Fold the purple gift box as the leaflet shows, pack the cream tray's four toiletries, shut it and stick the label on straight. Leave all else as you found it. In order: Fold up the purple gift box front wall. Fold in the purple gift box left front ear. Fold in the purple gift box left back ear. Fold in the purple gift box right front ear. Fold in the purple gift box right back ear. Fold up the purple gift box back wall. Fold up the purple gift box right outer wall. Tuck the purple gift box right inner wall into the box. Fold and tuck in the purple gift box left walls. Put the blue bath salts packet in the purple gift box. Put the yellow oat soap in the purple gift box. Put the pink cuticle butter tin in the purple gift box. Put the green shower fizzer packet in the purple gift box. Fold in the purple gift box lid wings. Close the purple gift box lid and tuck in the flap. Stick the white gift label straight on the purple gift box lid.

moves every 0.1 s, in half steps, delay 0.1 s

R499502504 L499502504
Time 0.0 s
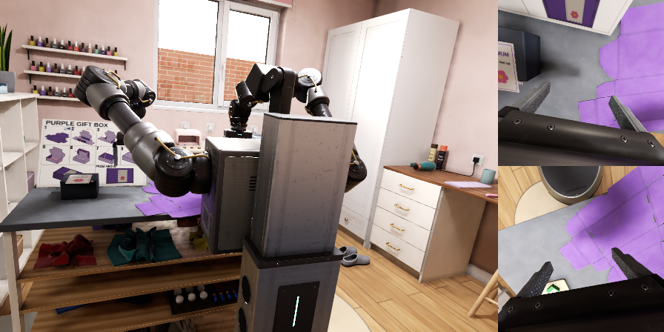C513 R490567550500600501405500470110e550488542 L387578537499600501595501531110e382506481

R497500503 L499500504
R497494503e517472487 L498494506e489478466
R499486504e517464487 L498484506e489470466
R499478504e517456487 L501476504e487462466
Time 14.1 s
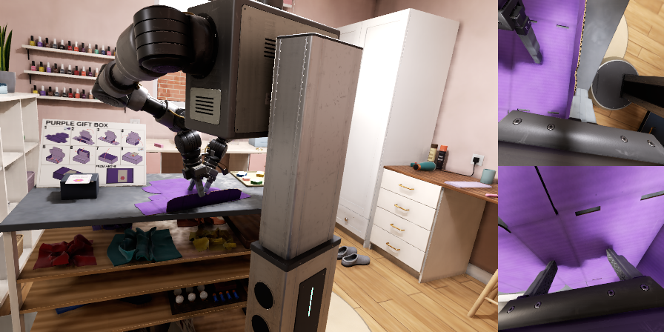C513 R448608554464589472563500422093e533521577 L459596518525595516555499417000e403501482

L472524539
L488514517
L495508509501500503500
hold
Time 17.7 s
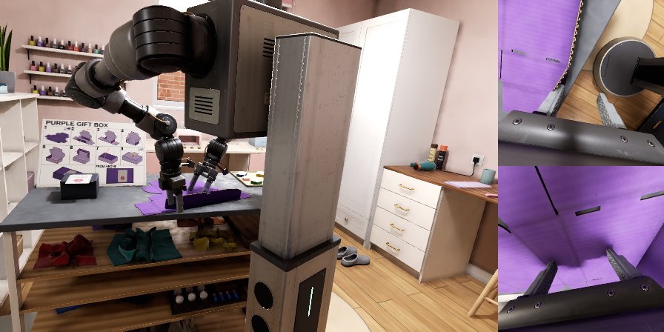C513 R448608554465589472563500422093e534521578 L440602498509598516563506422062e391502471

L511506565500500500485
L525504562
L533504558500500500460
L536504549500500500467
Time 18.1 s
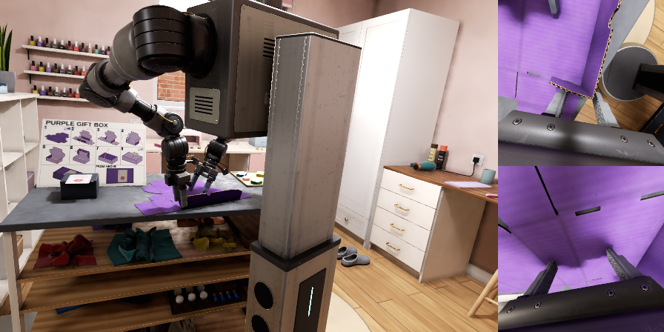C513 R448608554464589471563500422093e534521577 L444602510509598516563506422040e397501477

L535504540
L522504527
hold
hold
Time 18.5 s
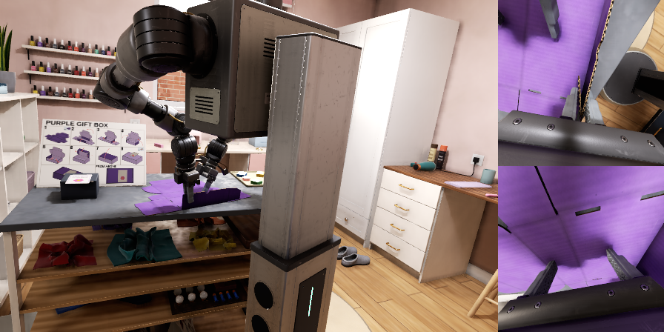C513 R448608554464589471563500422093e534521577 L449602516509598516563506422014e404502483

hold
L498466506498500499510
L489432507498500499509e432436464
L458436511
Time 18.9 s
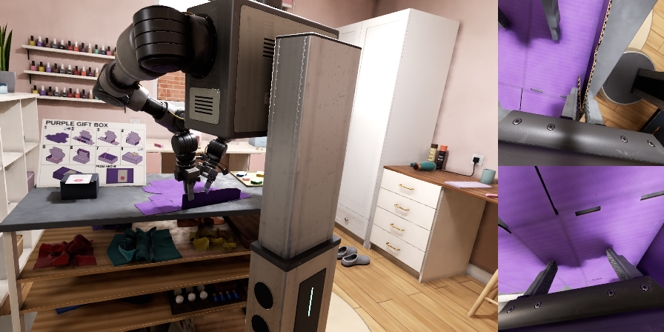C513 R448608554464589471563500422093e534521578 L449595516510598515563506422015e402496483

L426466512500500500506
L406490514498502499500
L402504519496502501500
L407518524492502504500
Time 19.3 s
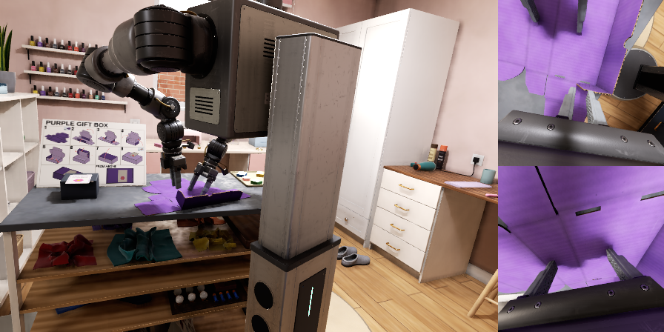C513 R448608554464589471563500422093e534521578 L434589517510598515562506422021e395491478

L410528532489504507496e460494458
L415538536487506508500e478500478
L417544539484506509500
L421548538484504509500
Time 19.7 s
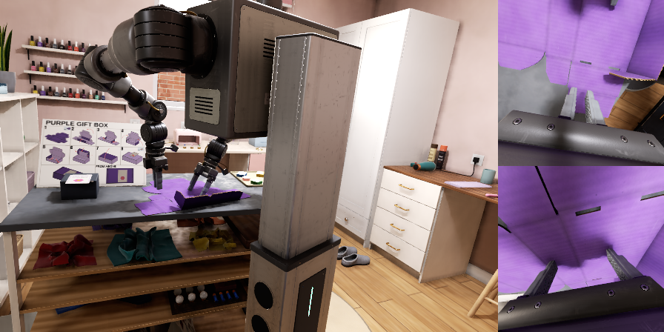C513 R448608554464589471563500422093e534521578 L415595523506600507560502420017e395490478

L428544536487504508500
L453530526492504506500
L478516515
L493510508
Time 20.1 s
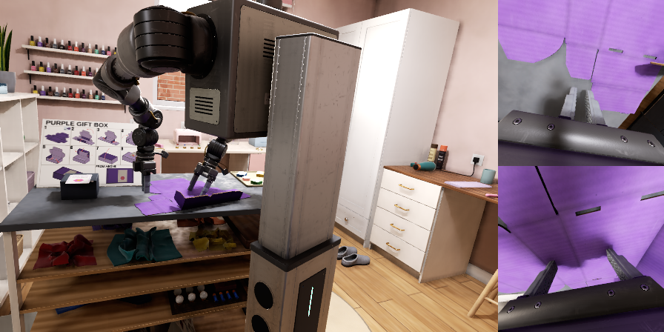C513 R448608554464589471563500422093e534521578 L403601528502600499557498418017e404495485

L495508507499500502500
hold
hold
hold
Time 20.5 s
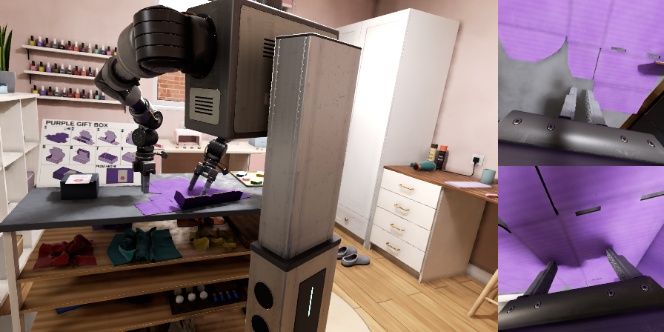C513 R448608554464589471563500422093e534521578 L403601528501600499557498418017e405496485

hold
hold
L495510507
hold
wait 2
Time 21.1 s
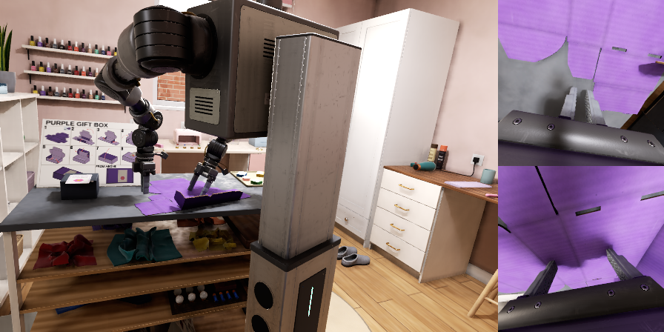C513 R448608554464589471563500422093e534521578 L403602528501600499557498418017e405496485

L500530511
L504550514
L502548511
L499532510
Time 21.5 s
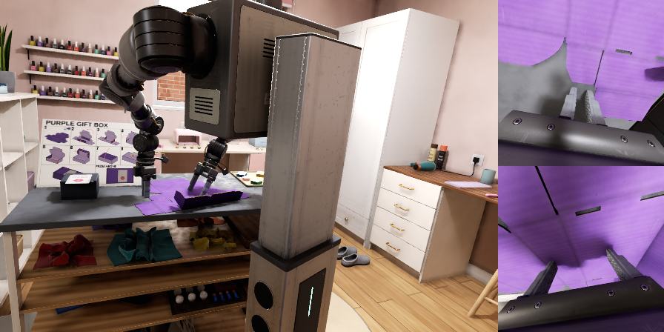C513 R448608554464589471563500422093e534521578 L403607529501600499557498418017e408500486

L501518509
L504510512
L506508513
L506508513
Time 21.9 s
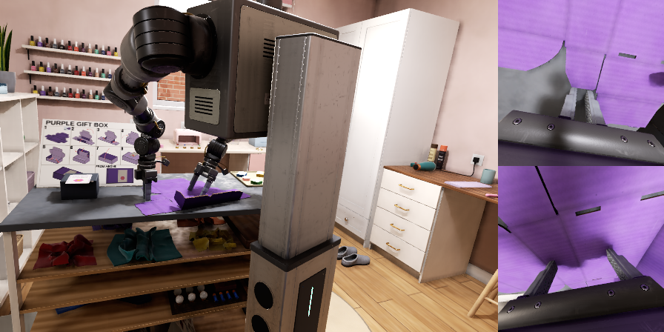C513 R448608554464589471563500422093e534521578 L404609530501600499558499418017e411503487

L506506513503502503500e446498460
L507502511511502506500
L507500511514502507500
L507498511514500507500
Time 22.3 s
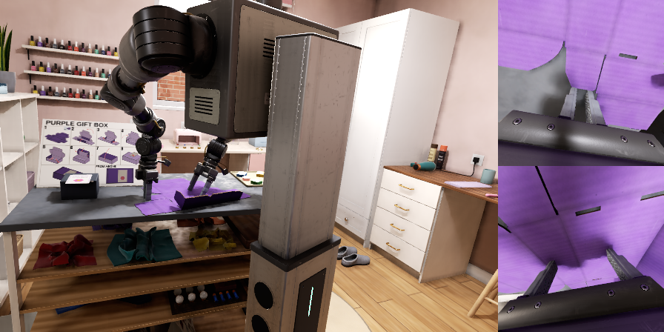C513 R448608554465589472563500422093e534521578 L404609530496600503557505418017e408503485

L507498511514500507500
L509496512513500507500
L511494512508490503500
L512488513504480499500
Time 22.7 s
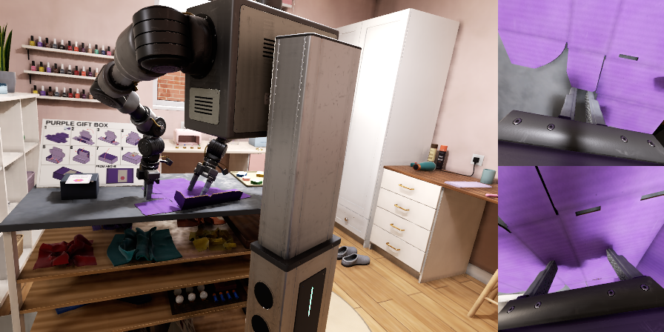C513 R448608554465589472563500422093e534521578 L404607530489599512558516420017e403501482

L516482516501484498500
L520476522
L530472530
L540472537
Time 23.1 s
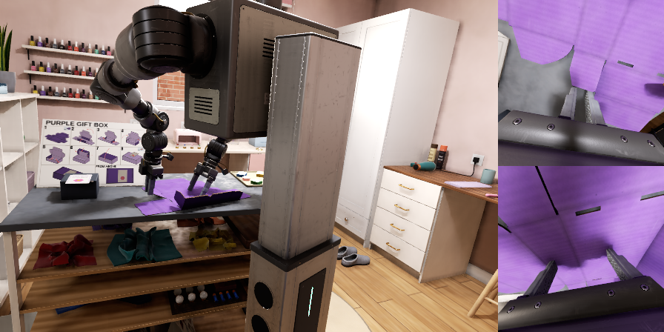C513 R448608554465589472563500422093e534521578 L406602531487599511565517426017e403499483

L554482551
L561500555
L557518554e508506503
L550534549
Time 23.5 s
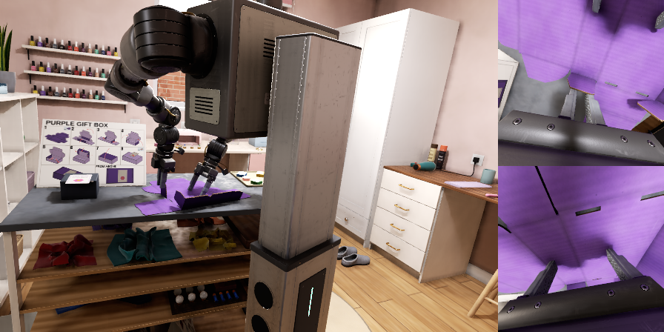C513 R448608554464589471563500422093e534521577 L418598541489599512565516426017e413498490

L539548541
L525556532
L510542520
hold
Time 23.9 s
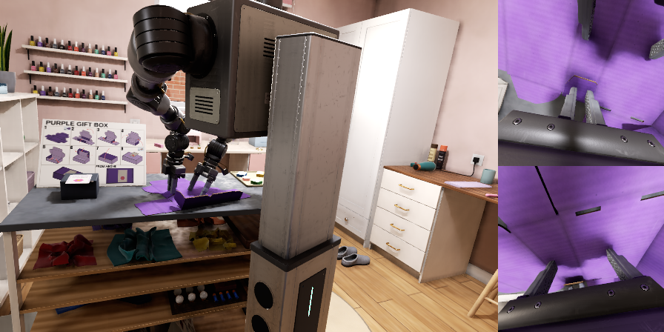C513 R448608554464589471563500422093e534521577 L425606546489599512565516426017e425505494

hold
L497510509
hold
R506520500 L497504508
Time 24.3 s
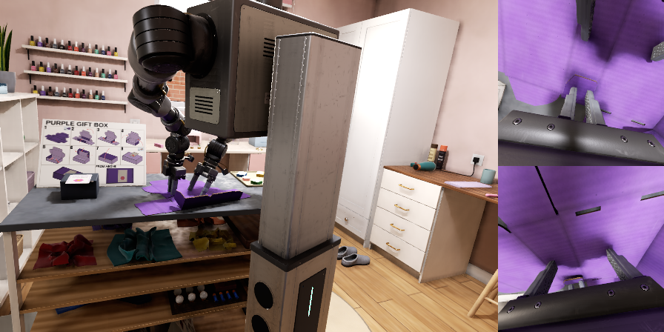C513 R448608554464589471563500422093e534521577 L425606546489599512565516426017e425505494

R511486504 L489476500
R521448507 L479446493500500500500
R533422503 L476428479
R553428489 L489428466500500500503e380430443
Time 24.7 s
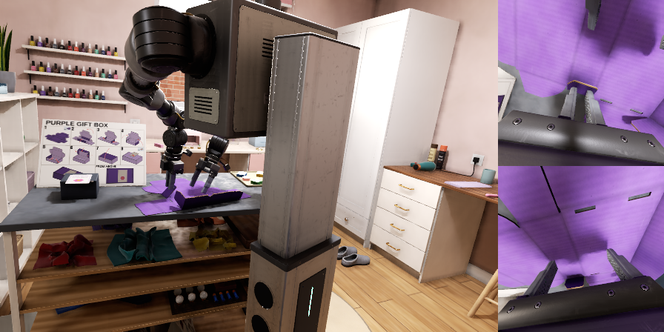C513 R451600555465589472563500422093e537518580 L422598544489599512565516426017e419500493

R574448477 L527448461499500497500e405450450
R585466470 L568474462498502493521e429478456
R592478467 L595498472503506480500e429502450
R592486467501500498492 L604512481505508468528
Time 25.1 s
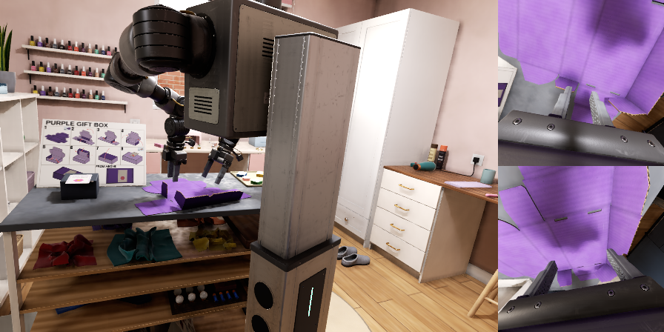C513 R466589549465590472563501423093e552512585 L430588535493599513565515425038e409491489

R589496463505500493500e501490504 L600518486506508460500
R589508463510502489481e480494502 L590520491508510458500
R590520466516504484500e460502501 L556516496506506470500
R590530466517504481488 L527512501
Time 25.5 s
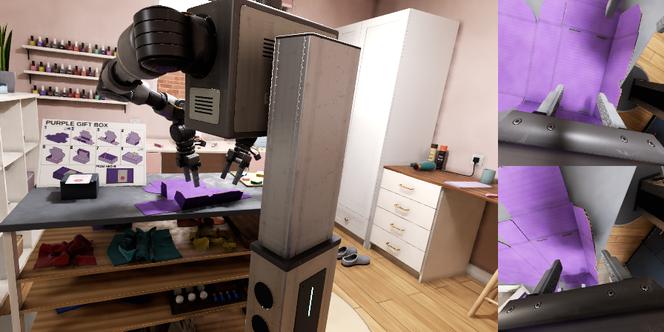C513 R486587541470593479562503422074e566510585 L450590532521596519562502422062e405498485

R592536469517502481500 L511508504499502496500
R582534472517498483500
R555524481512498489500
R524516493506496494500 L499506504
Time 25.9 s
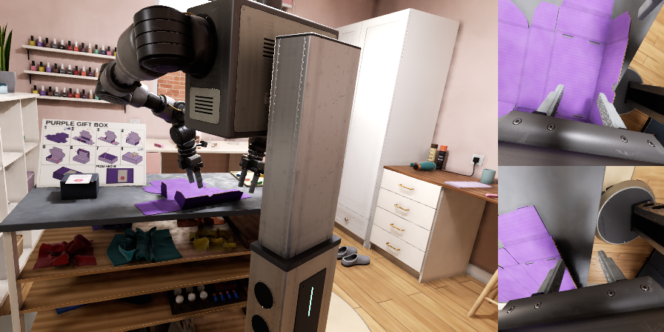C513 R503592534481598493561506421062e568512584 L453590532524595519562500421062e404500483

R507514498
hold
hold
hold
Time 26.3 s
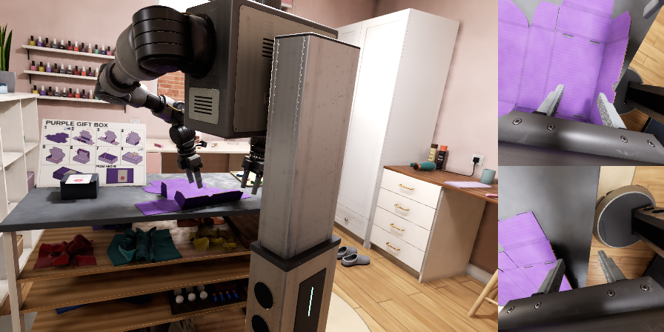C513 R505592534483598495560507421062e567513584 L452590532524595519562500421062e404500483

hold
hold
hold
R501510503
hold
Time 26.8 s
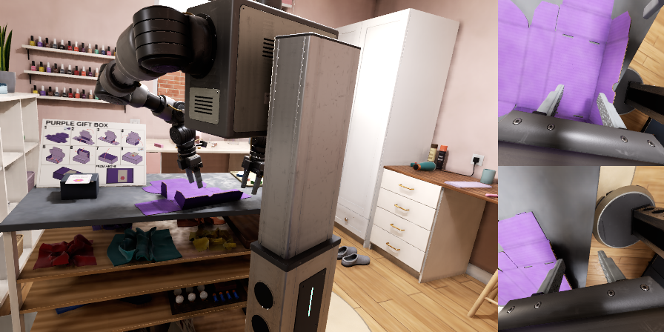C513 R505592533483598495561506421062e566513584 L452590532524595519562500421062e404500483

L501504503
hold
hold
hold
L502532505
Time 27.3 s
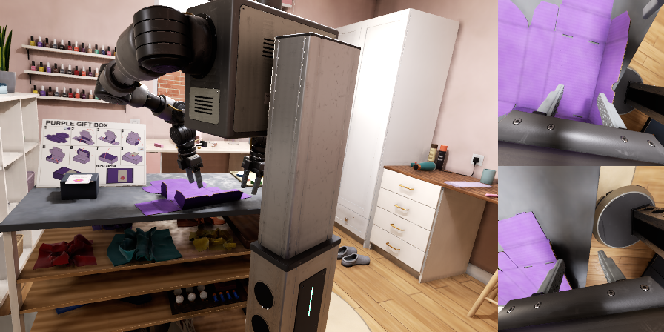C513 R505592533483598495561506421062e566513584 L453590531524595519562500421062e404500483

L504558506
L505570504
L502566505
L502556505
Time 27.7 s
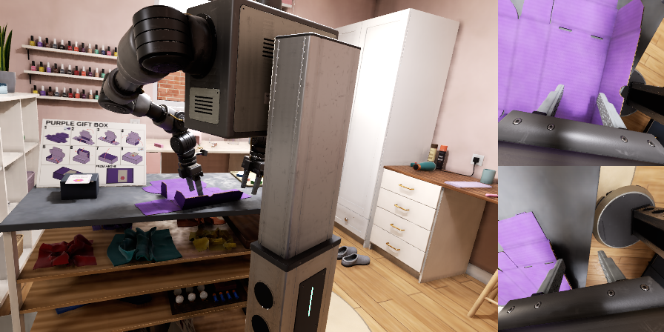C513 R505592534483598495561506421062e566513584 L453601532524595518562499421062e406506483

L501544504
L501534503
R501516504 L501526503500500500500
R498548512496496501500 L501522504
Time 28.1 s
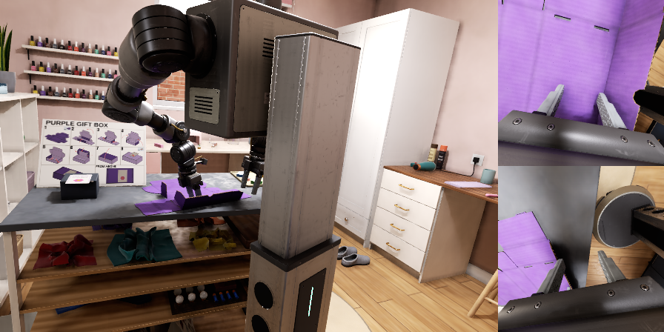C513 R505592533483598495561507421062e566513584 L454608532524595519562500421062e409512482

R493578525 L501528504e459506466
R475564542495498502500 L501530504
R454530554
R436510543
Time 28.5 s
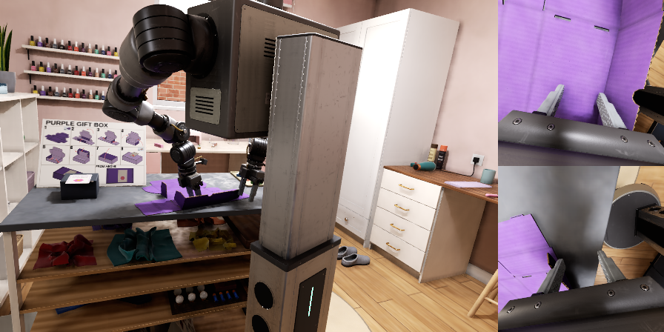C513 R501602539482598494561506421062e569517582 L454608532524595519562500421062e409512482

R427508525500500500491
R425506503e359506497
R428506487498500499460
R435504479498500499461
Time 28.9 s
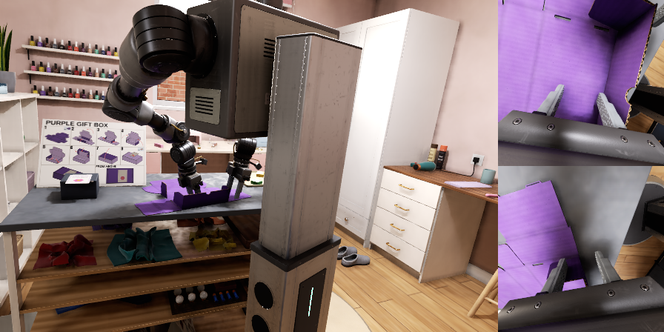C513 R487602542482598494561507421046e557517583 L454608532524595519562500421062e409512482

R448504478
R469506487
hold
hold
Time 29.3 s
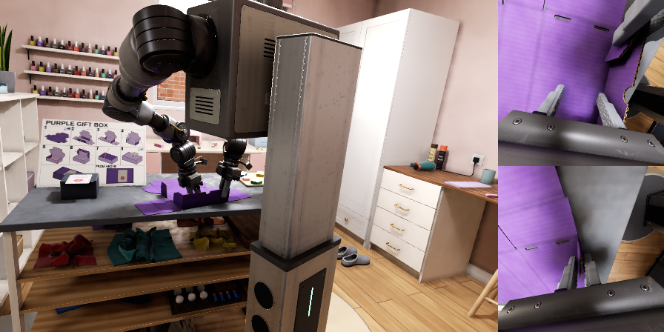C513 R478602538482598494561507421014e545519581 L454608532524595519562500421062e409512482

hold
R499468510497500501510
R500434517498500499509
R504438550
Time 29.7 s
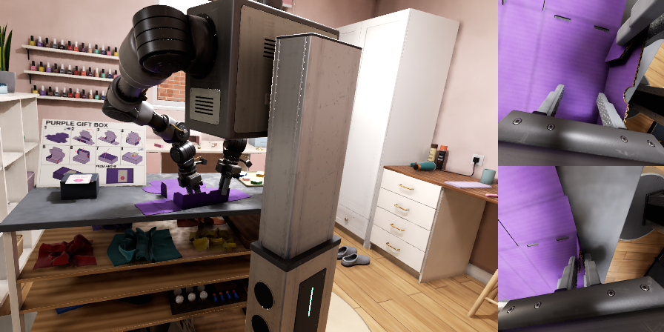C513 R478596538481598494562507422017e545518582 L453608532524595519562500422062e409512482

R512470581498500499497
R514492598498500499500
R513506602499500497495
R504520599501498492500
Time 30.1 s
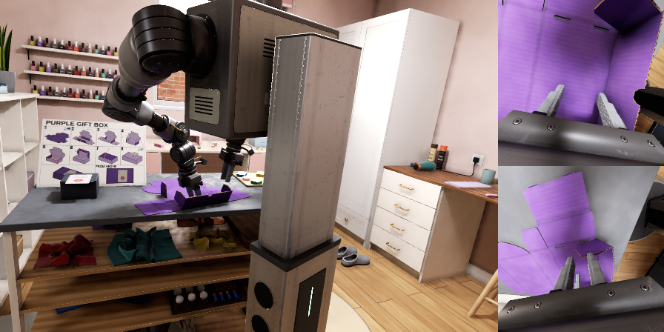C513 R480589553482598494562507422024e551509586 L453608532524595519562500422062e409512482

R494532595502496488500e422484498
R487542593503496484500e403488493
R485548590503496484497e392494488
R485548586503494484500
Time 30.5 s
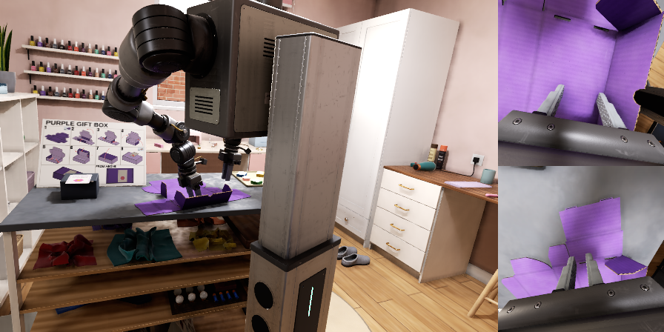C513 R479595572491599496564502423016e549506587 L453608532524595519562500422062e409512482

R487544580503494484500
R490532552
R493518525502500494500
R499510510
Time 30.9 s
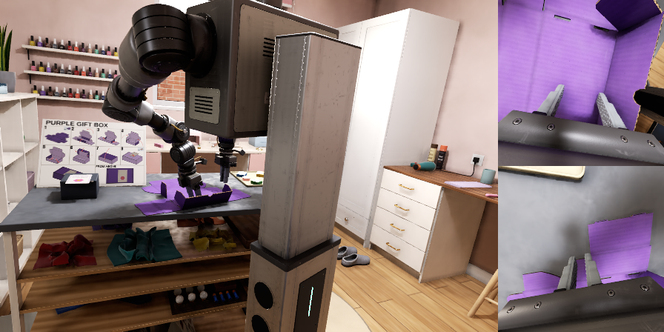C513 R476601585499600497567498425016e536507584 L453608532524595519562500422062e409512482

R500508506
hold
hold
hold
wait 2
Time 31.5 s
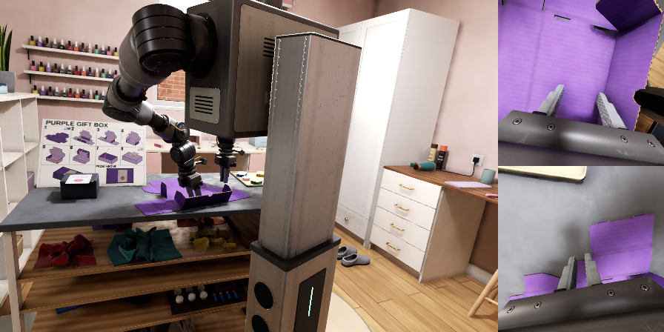C513 R477601586500600498566499425016e535507584 L453608532524595519562500422062e409512482

R497512508
hold
hold
R498508506
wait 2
R494524506498498499500
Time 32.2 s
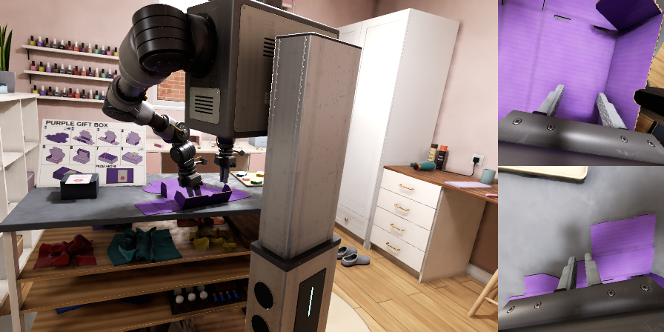C513 R476602586500600498566499425016e534507584 L453608532524595519562500422062e409512482

R487546506499496497500
R488552504
R490538503
R495522502500500500500
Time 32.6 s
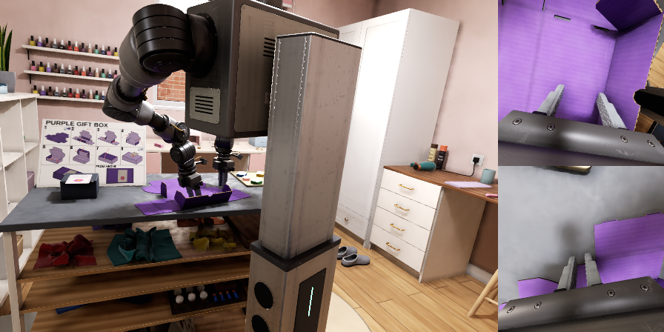C513 R475608586501600498568498426016e529511581 L453608532524595519562500422062e409512482

R494514500
R491510497
R487510495
R490508499501500503500
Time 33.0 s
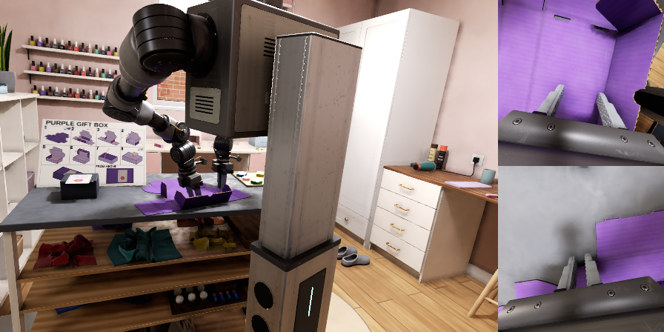C513 R474609586501600499568498426016e529512580 L453608532524595519562500422062e409512482

R491506497506498508500
R491504497509498512500
R491502497508498513500
R488500498508500513500
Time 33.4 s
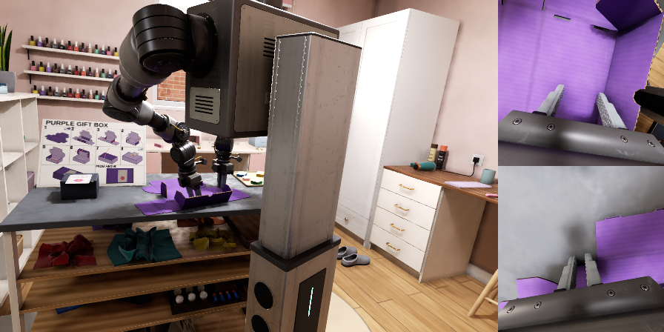C513 R474609586498600505568505426016e533512581 L453608532524595519562500422062e409512482

R489498496510500514500
R487496495507506511500
R487492493500518506500
R484486490497518503500
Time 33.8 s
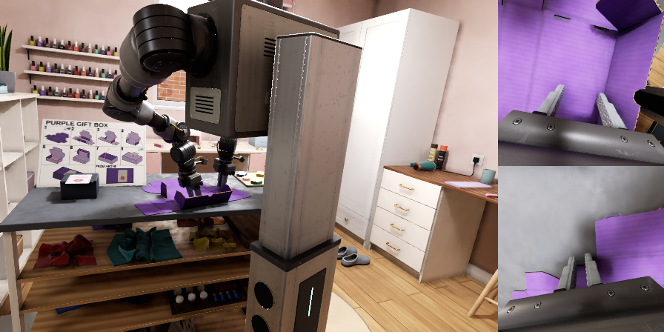C513 R474607585491599513565516426016e539512583 L453608532524595519562500422062e409512482

R481480489
R470476483
R462472476
R449480465
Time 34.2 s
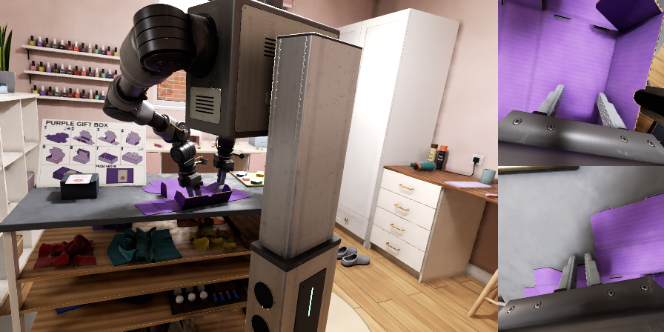C513 R472600584492599515559517421016e537509584 L453608532524595519562500422062e409512482

R437494455e399494473
R437512457e392500464
R444524461e392506458
R456540468
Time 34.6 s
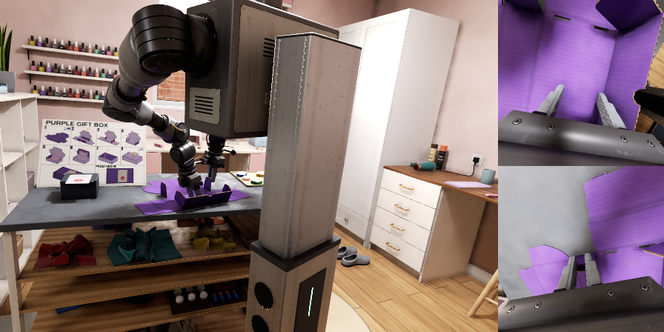C513 R459598574491599513559516421016e526510580 L453608532525595520562500422062e409512482

R467552478
R481546489
R492526499
hold
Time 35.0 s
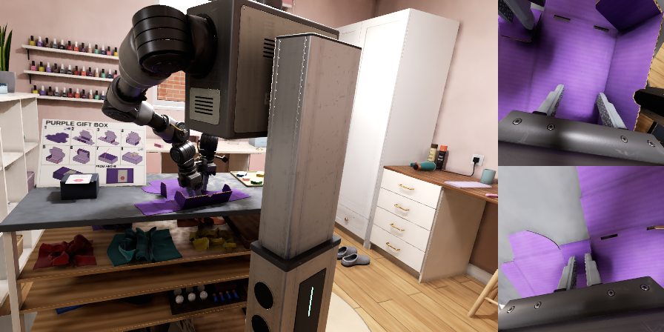C513 R454606569491599513559516421016e520514576 L453608532524595519562500422062e409512482

hold
hold
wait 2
R502508507
hold
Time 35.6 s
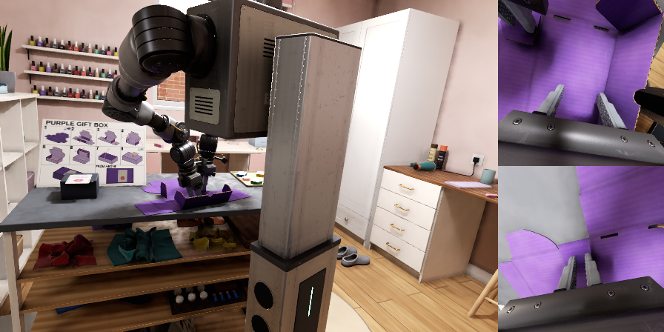C513 R454606569490599513559516421016e520514576 L453608532524595519562500422062e409512482

hold
R502504507
R510474514
R519444524498498499500
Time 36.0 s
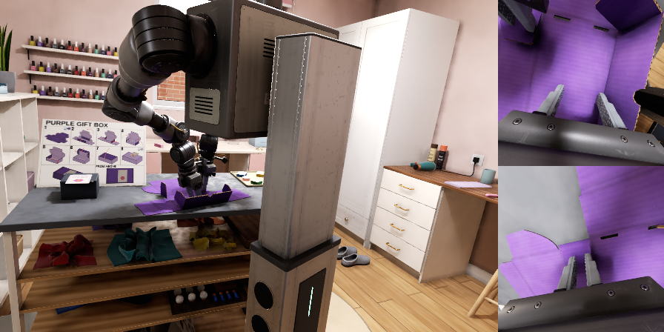C513 R454606569490599513559516421016e521514576 L453608532524595519562500422062e409512482

R525438530496484499500
R525450530492468497505
R512472525489452496500
R502492518487440493508
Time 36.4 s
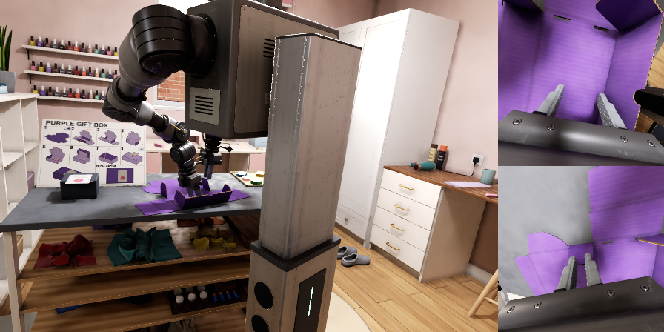C513 R459593573490599510568515428016e528506582 L453608532524595519562500422062e409512482

R496504511487434493500
R494506511487432493504
R494506511487434493500
R494508511486434493503e413470470
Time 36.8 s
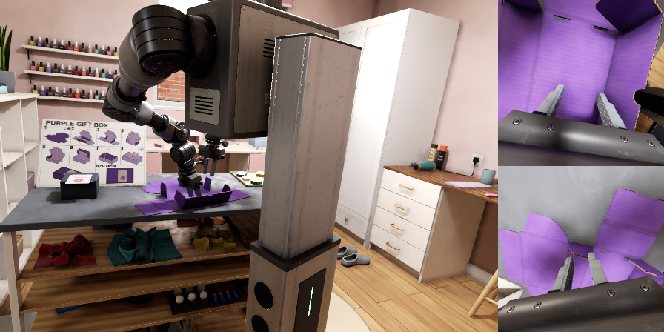C513 R459591575492600497594506466028e526501583 L453608532524595519562500422062e409512482

R494510511486432493500
R494508511487432493503
R496508511487434495500
R498508512487434495504
